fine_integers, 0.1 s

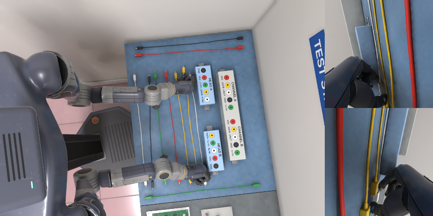R 483 -264 831, 30 -76 -57, 93 36 0, 11, tips 15 28 124, 15 66 126, 6 43 74, -10 40 66, -22 39 60. L 532 208 831, 48 66 -58, -81 59 0, 12, tips 14 -28 124, 15 -67 125, 6 -44 74, -10 -40 66, -22 -39 60. Base. Camera 349 -27 2012, 2 11 -99, 97 -23 0
48291,-26425,83113,12789,18680,-6616,1128,1477,2821,12398,1528,6562,12553,607,4336,7420,-1008,4005,6624,-2162,3911,5970,53180,20819,83099,-10085,19991,5256,1226,1447,-2812,12445,1486,-6686,12544,622,-4391,7426,-996,-4029,6587,-2168,-3906,5972,0,0,0

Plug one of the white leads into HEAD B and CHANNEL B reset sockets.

47576,-26010,83047,14364,17887,-7496,1144,1523,2823,12402,1533,6608,12488,597,4334,7393,-1014,4042,6564,-2138,3912,5971,52698,20530,83120,-11718,19308,6103,1127,1522,-2808,12452,1496,-6596,12527,615,-4342,7387,-1067,-4026,6576,-2147,-3907,5980,-13,0,2
